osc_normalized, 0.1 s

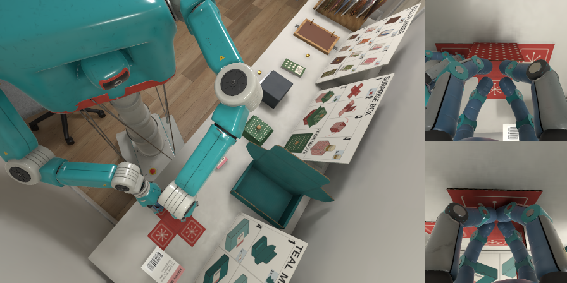R 464 -9 12, 41 23 -88, 20 92 34, 6, tips 0 -8 119, 8 0 120, 0 12 122, -12 0 122. L 512 62 111, 1 0 -100, 30 95 1, 15, tips 0 14 123, 15 0 124, 0 -14 124, -14 0 123. Base. Camera 575 76 856, -29 21 -93, 41 91 8

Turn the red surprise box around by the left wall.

[0.000, 0.000, 0.000, 0.000, 0.000, 0.000, 0.80, 0.000, 0.000, 0.000, 0.000, 0.000, 0.000, 0.000, 0.000, 0.000, 0.000, 0.000, 0.000, 0.000, 0.000, 0.000, 0.000, 0.000, 0.000, 0.75, 0.000, 0.000, 0.000, 0.000, 0.000, 0.000, 0.000, 0.000, 0.000, 0.000, 0.000, 0.000, 0.000, 0.000, 0.000]
